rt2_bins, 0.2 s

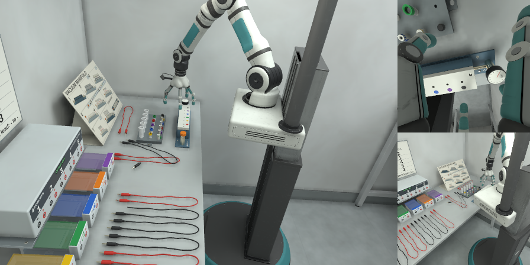R 470 -256 114, 0 0 -100, -82 -58 1, 144, tips 0 -78 147, 109 -35 133, 47 66 147, -48 66 147, -113 -37 129. Base. Camera 143 1178 843, 12 -84 -53, -98 -19 9

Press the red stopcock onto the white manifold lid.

0 130 138 127 129 127 164 48 128 130 128 128 128 128 125 123 128 131 124 128 128 128 128 128 128 128
